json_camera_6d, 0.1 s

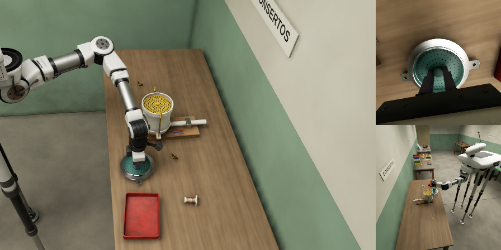R -213 165 1424, -13 67 73, 20 74 -64, 22. Base. Camera 1200, 13 -67 -73
{"arm": {"position": [-0.213, 0.165, 1.424], "rotation": [0.972, -0.066, 0.227, 0.200, 0.743, -0.639], "gripper": 0.022}, "base": [0.000, 0.000, 0.000]}

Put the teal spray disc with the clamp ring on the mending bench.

{"arm": {"position": [-0.213, 0.167, 1.426], "rotation": [0.971, -0.064, 0.229, 0.200, 0.743, -0.639], "gripper": 0.000}, "base": [0.000, 0.000, 0.000]}
